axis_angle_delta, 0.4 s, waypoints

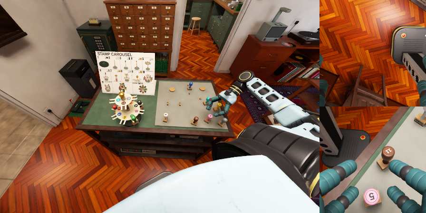R 297 -452 129, -8 71 -70, 99 11 0, 36, tips 19 -26 131, 19 26 131, -19 26 131, -19 -26 131. L 291 448 399, 0 0 -100, 0 -100 0, 112, tips 19 66 131, 19 -66 131, -19 -66 131, -19 66 131. Base. Head -26 52. Camera 118 -33 621, 55 -27 -79, -44 -90 0

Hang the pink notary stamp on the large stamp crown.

right position: -0.1 -0.2 -4.3; rotation: -0.63 -0.30 0.72 1.2; gripper: 3.7; index: 0.0 0.1 0.0; middle: 0.0 0.1 0.0; ring: 0.0 -0.1 0.0
left position: 0.0 0.0 0.0
base: 0.0 0.0 0.0
head: 0.1 0.0
